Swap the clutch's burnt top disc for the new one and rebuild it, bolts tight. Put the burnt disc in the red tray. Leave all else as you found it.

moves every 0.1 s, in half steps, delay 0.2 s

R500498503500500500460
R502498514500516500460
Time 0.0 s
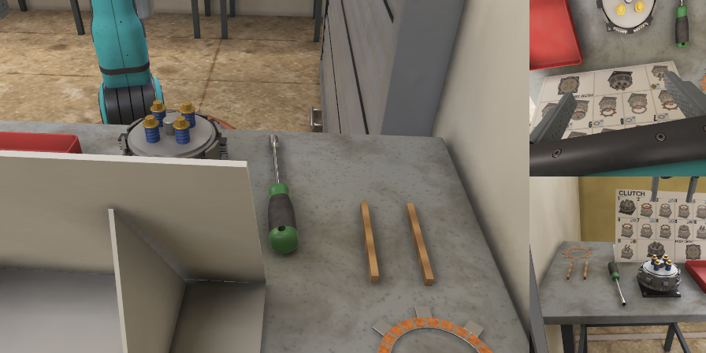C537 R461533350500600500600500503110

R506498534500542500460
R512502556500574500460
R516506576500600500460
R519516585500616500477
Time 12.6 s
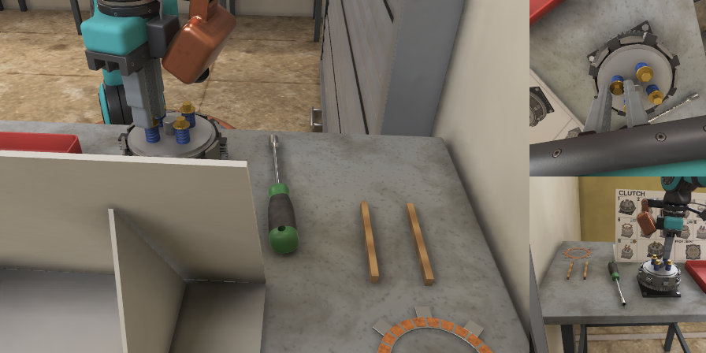C537 R467571372500600501543499590017

R500498503498650501500
R498498501499652498500
R498498501499652498500
R498498501500650500500
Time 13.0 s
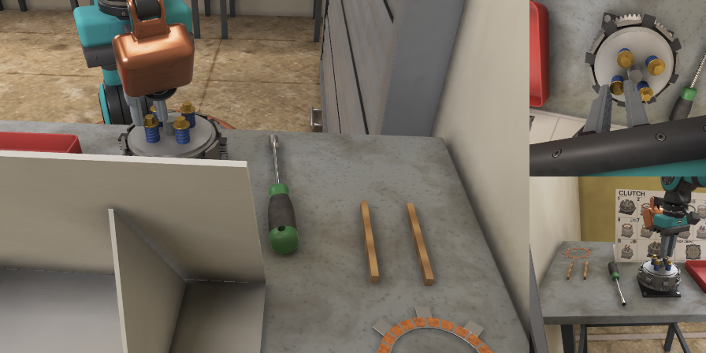C537 R467571372500600500595500530017

R498498501500650500500
R498498501500650500500
R500498503500650500500
R500496503500650500500
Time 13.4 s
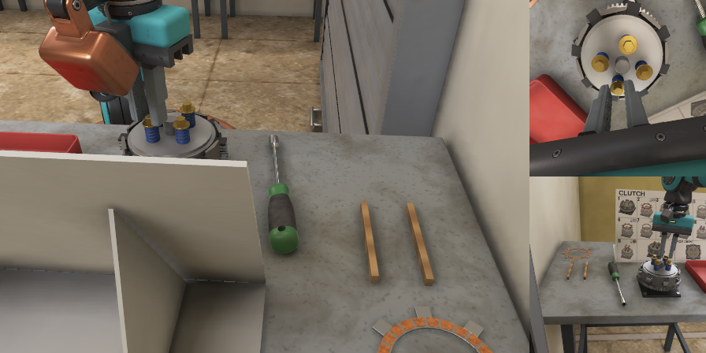C537 R467571372500600500587500451017

R500496503500650500500
R498498501500650500500
R498498501500650500500
R498498501502650499500
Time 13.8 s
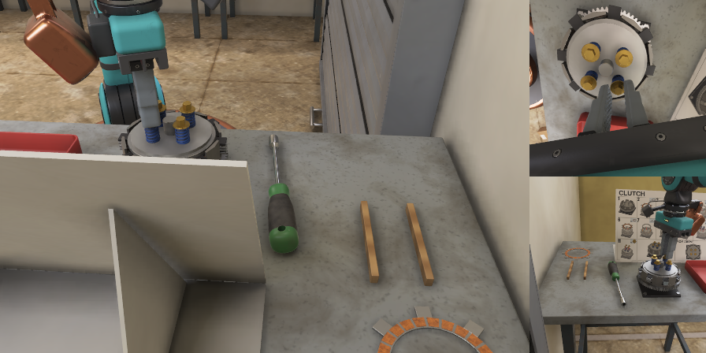C537 R467571372500600500524500403017

R498498501502646499500
R498498501502618499500
R500498503500578500483
R500498503500522500500
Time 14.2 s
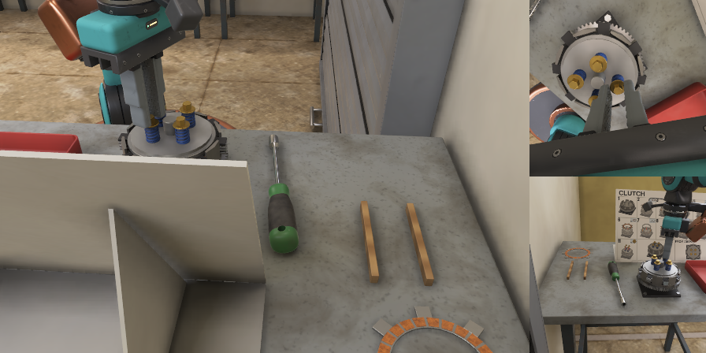C537 R467571372500600500454500411017

R500498503500472500500
R498498501500424500500
R498498501500390500500
R498496501500370500500
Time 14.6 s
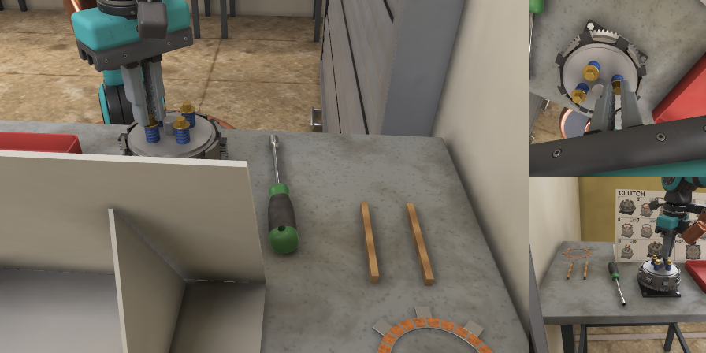C537 R467571372500600500426500433009

R500496503500360500500
R500498503500358500500
R500498503498356501500
R500498503498356501500
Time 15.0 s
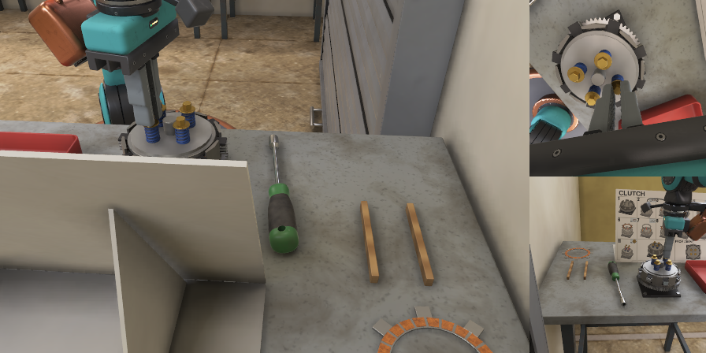C537 R467571372500600500480500402009

R500498503500356500500
R500498503500356500500
R500498503500356500500
R500498503500356500500
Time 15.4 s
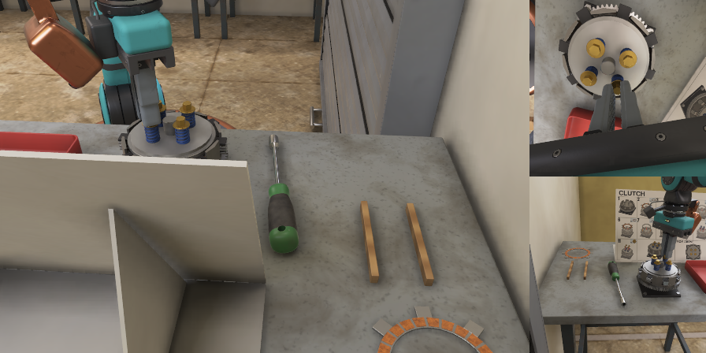C537 R467571372500600500555500417009

R500498503500356500500
R498498504500356500500
R498496504500356500500
R498498504500356500500
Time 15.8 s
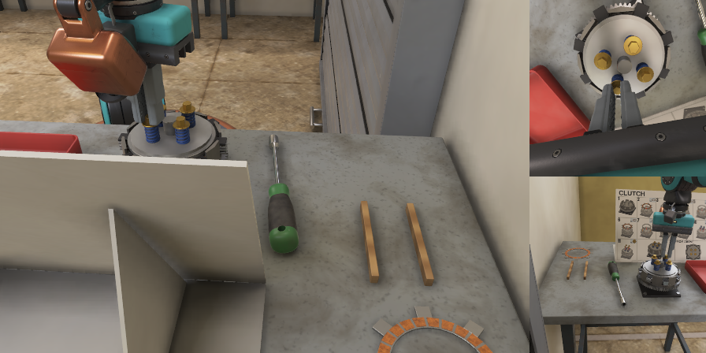C537 R467571372500600500598500480009

R498498504500356500500
R498498504500356500500
R498498504500356500500
R498496504500356500500
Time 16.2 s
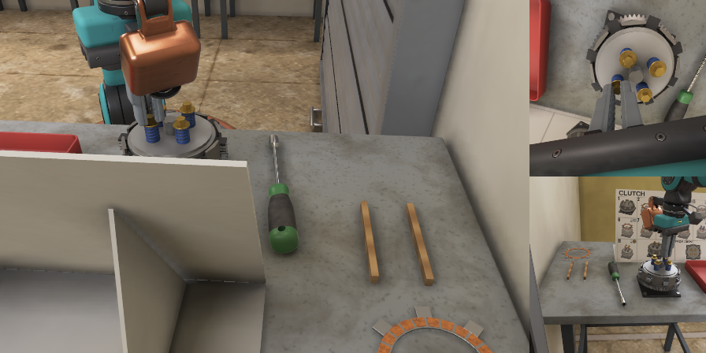C537 R467571372500600499583500555009

R498496504501356502500
R497498503501356502500
R497498503501356502500
R497498503500356500500
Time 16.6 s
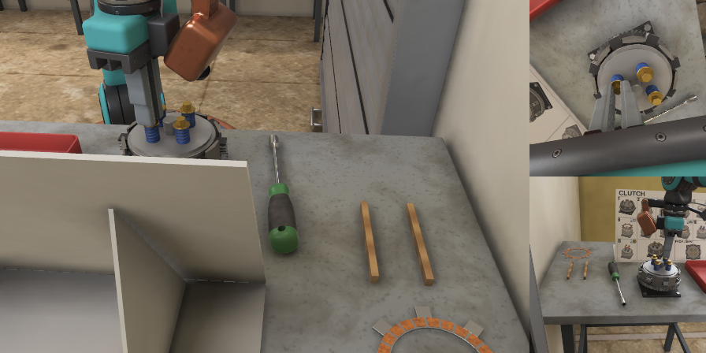C537 R467571372501600499520500598009

R497498503500356500500
R497498503500356500500
R498498501498356501500
R498498501498356501500
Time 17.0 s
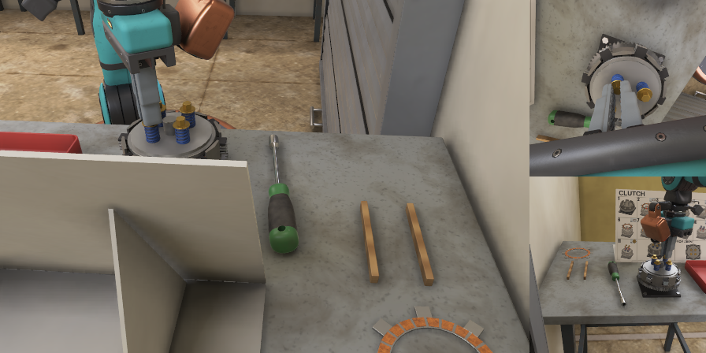C537 R467571372501600500453501588009

R498498501498362501500
R498498501498388501500
R498498501498420501500
R498498501498454501500
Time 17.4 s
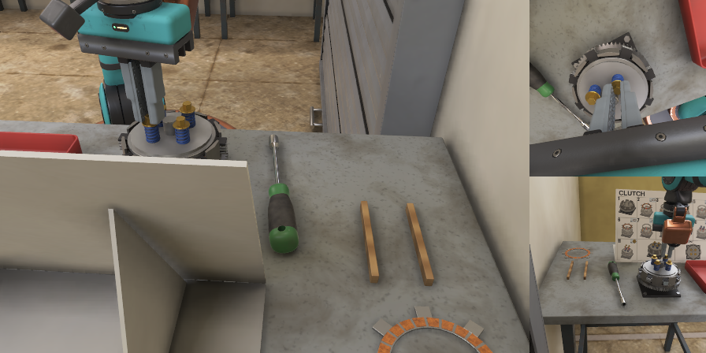C537 R467571372501600500402501520009

hold
hold
hold
hold
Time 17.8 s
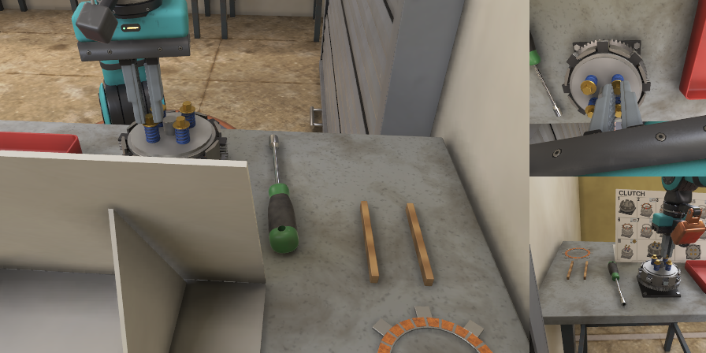C537 R467571372501600500401500486009

hold
R498498501500524500510
R498498501500550500508
R498498501500588500500
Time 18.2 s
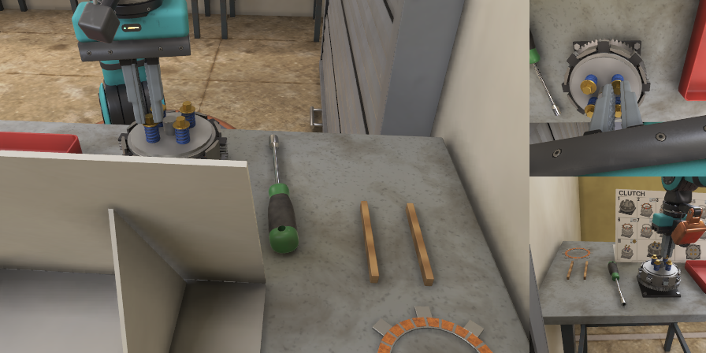C537 R467571372500600500401500485009

R498496501500616500500
R500496503500636500500
R500498503500644500500
R500498503500648500500
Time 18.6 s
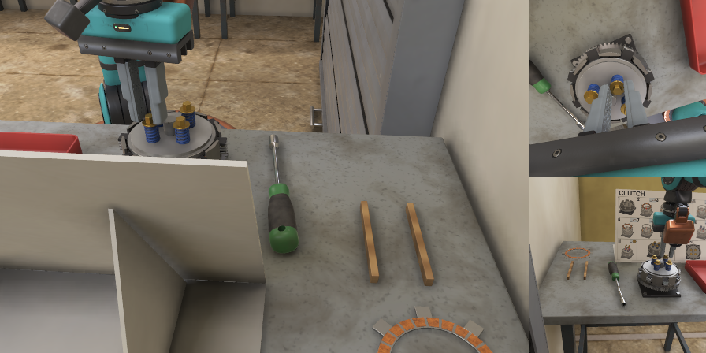C537 R467571372500600500405500532017

R498498501500650500500
R498498501499650498500
R498498501499650498500
R498498501499650498500
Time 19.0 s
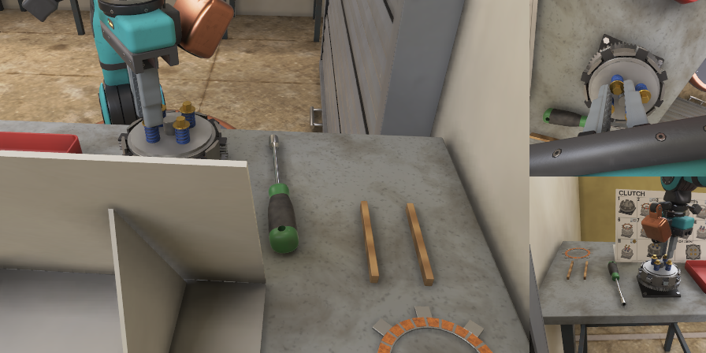C537 R467571372500600500457500590017

R500498503499652498500
R500498503500652500500
R500496503500650500500
R498496501500650500500
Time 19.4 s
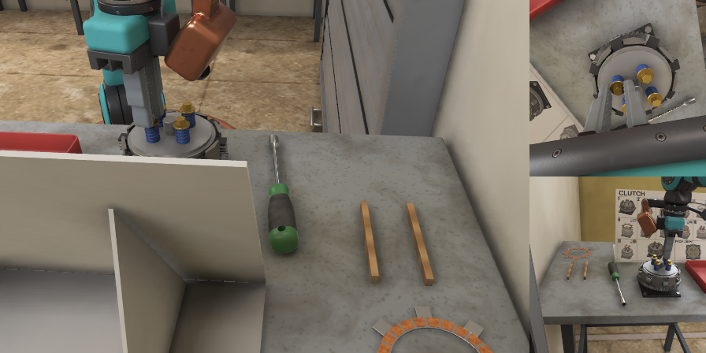C537 R467571372500600500537500593017

R498498501499650498500
R498498501499650498500
R500498503500650500500
R500498503500650500500
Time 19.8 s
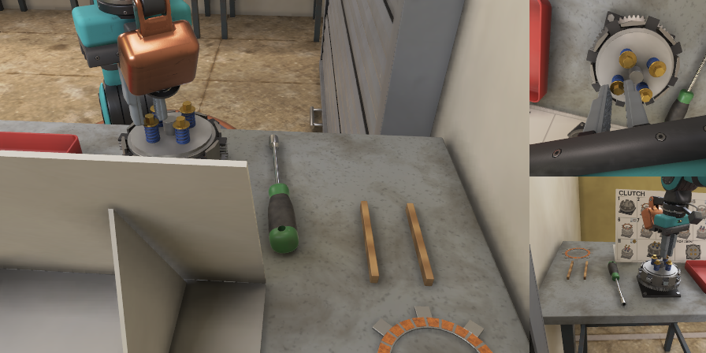C537 R467571372500600500593500536017

R498498501500650500500
R498498501500650500500
R498496501500650500500
R500498503500650500500
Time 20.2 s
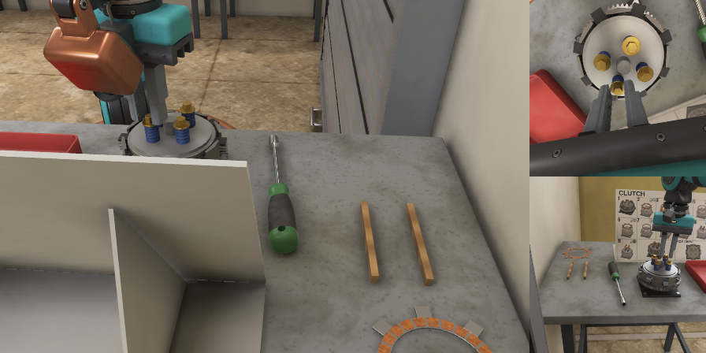C537 R467571372500600500594500466017

R500498503500650500500
R500498503500652500500
R498498501500646500500
R500498500500618500500
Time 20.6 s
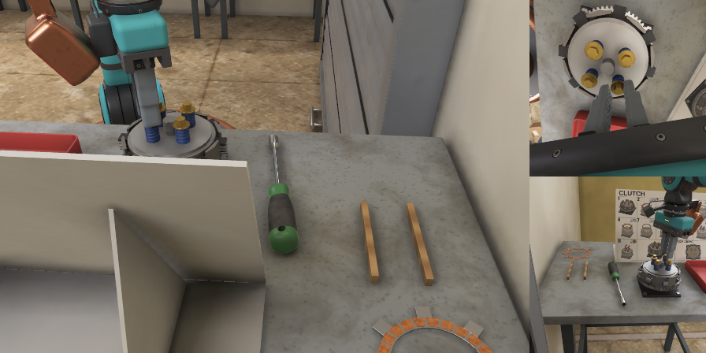C537 R467571372500600500530500405017

R500498500500578500483
R498498501500522500500
R500498503500472500500
R500496503500422500500
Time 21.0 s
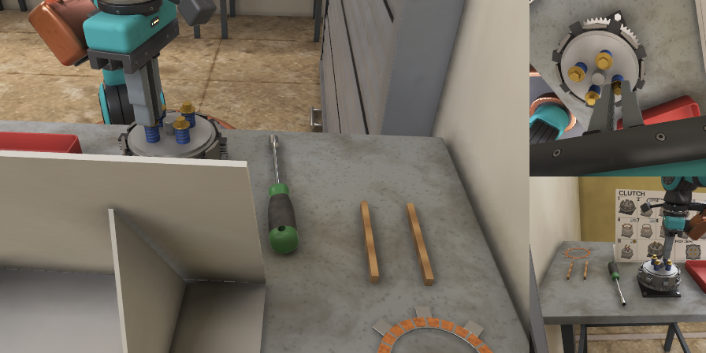C537 R467571372500600500470500404010

R500496503500386500500
R500496503500364500500
R500496503500354500500
R500496503500352500500
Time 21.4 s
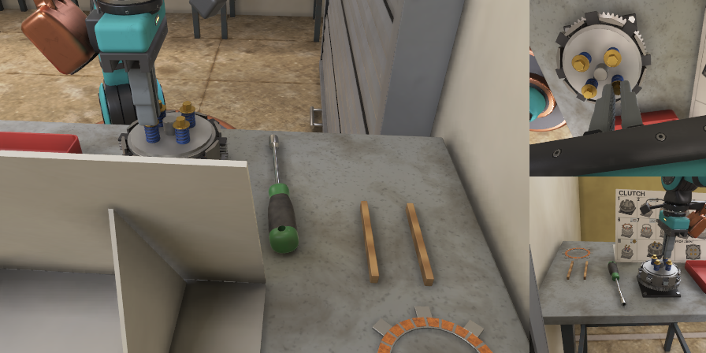C537 R467571372500600500510500401009

R500496503500350500500
R500496503500348500500
R500496503500348500500
R500496503500348500500
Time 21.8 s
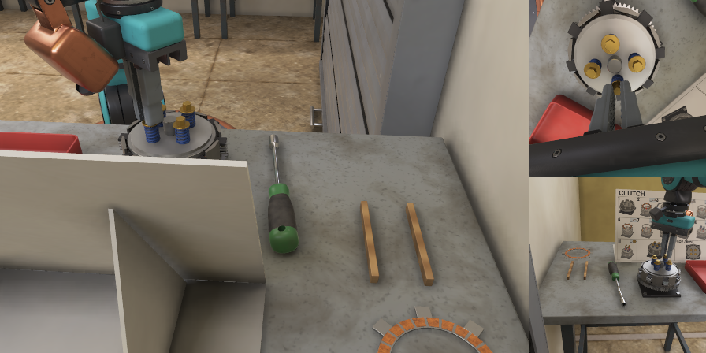C537 R467571372500600500579500439009

R500496503500350500500
R500496503500350500500
R500496503500350500500
R500496503500348500500
